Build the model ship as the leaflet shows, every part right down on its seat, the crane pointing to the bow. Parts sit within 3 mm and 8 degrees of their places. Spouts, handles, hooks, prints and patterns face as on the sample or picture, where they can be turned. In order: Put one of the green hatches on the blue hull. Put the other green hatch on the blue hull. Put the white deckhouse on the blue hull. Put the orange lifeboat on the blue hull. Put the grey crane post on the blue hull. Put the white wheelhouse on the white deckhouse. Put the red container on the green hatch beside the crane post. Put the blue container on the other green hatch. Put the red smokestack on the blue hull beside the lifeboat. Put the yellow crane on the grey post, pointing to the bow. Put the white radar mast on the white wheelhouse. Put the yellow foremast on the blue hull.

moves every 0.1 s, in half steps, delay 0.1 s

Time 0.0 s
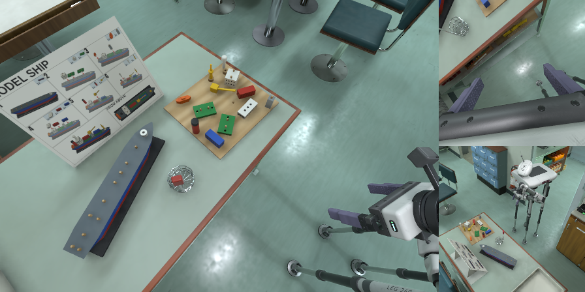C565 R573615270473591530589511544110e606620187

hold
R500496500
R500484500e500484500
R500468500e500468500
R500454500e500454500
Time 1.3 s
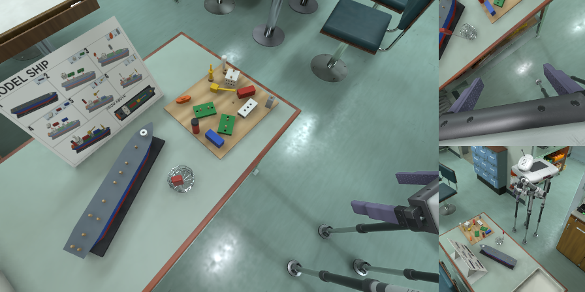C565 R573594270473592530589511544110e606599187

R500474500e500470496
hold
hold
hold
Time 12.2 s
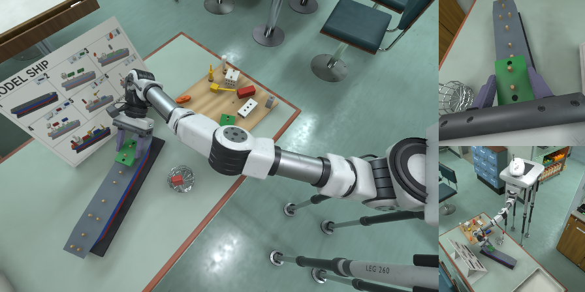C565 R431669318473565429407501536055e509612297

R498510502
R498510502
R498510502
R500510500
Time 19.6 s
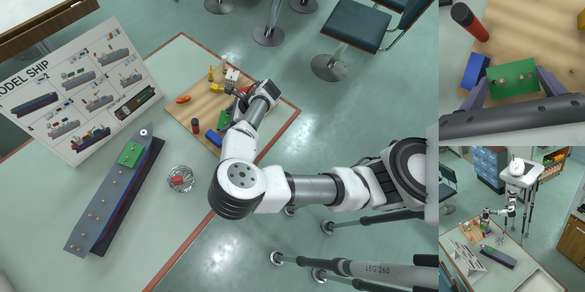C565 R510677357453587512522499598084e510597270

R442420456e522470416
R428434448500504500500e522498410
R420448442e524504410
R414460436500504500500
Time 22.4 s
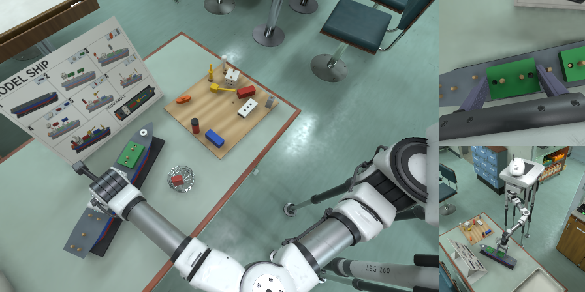C565 R418669289454587519536499593084e522615230

R500500500
hold
R498502504
R496504506
R498506504
R498508502
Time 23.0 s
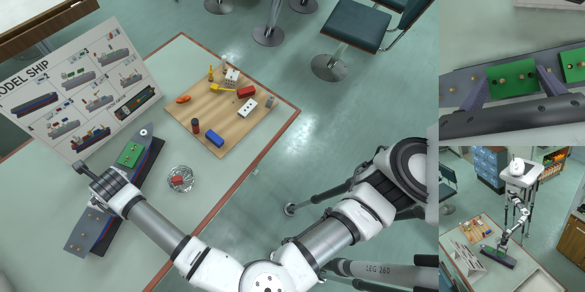C565 R418670290454587519536499593084e521615231

R500510500
R500510500
R500510500
R500512500
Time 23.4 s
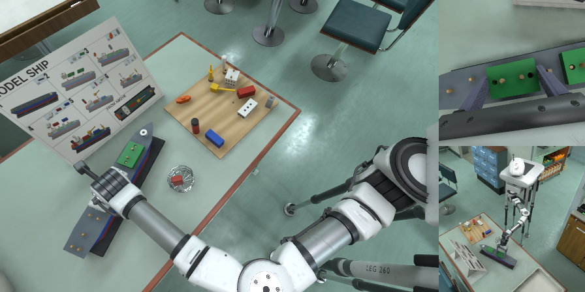C565 R417672290454587519536498593084e521616231

R500514500
R500516500
R500518500
R498520500498502498500
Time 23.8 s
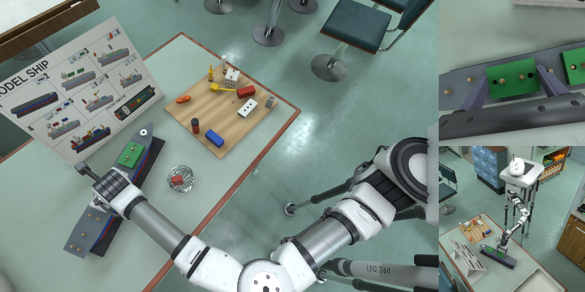C565 R417673290454586519536498593084e521617231

R498520500
R498520500
hold
hold
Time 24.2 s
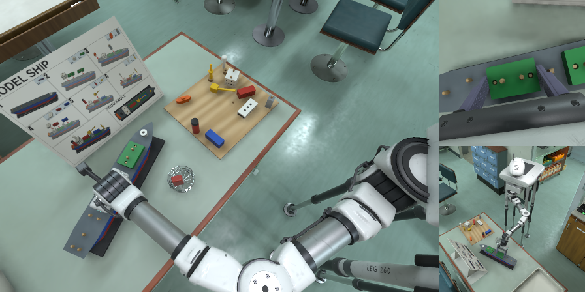C565 R417674290454586520537498593084e521618231

R500510500498500498511
R500504500
R500502500
R500500500
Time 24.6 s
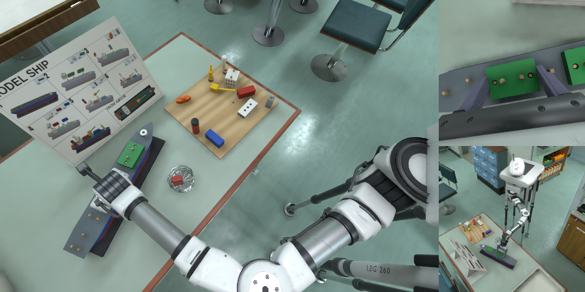C565 R417674290454587520537498593094e521617231

hold
hold
hold
hold
R504484500
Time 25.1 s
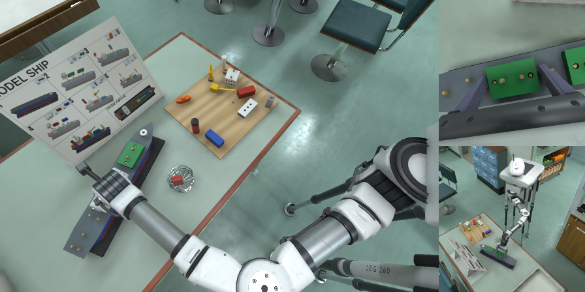C565 R417674290454587519537499593095e521617232

R512466500
R526442506502506500500
R540428518502510502500
R554428540502518504500
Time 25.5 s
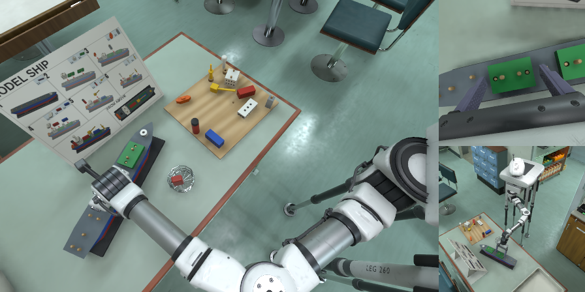C565 R421665291455587521539498592095e523612228

R566440560502526504475
R572456576504530506500
R574472584504532506500
R574486588504534506500
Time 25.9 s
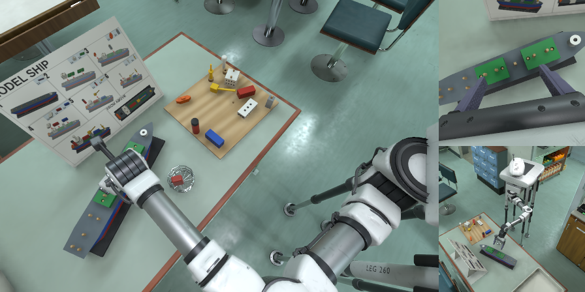C565 R435654304455584531555499583095e527607224

R572494592506536504500
R572498594506536504500
R572498594506536504500
R574498594508536506500
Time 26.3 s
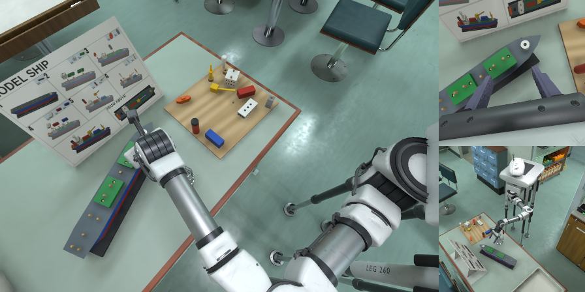C565 R451652323462581544575499566070e526610225

R574500594508536504500
R574500592508536504500
R574498592508536504500
R576500592508536502500
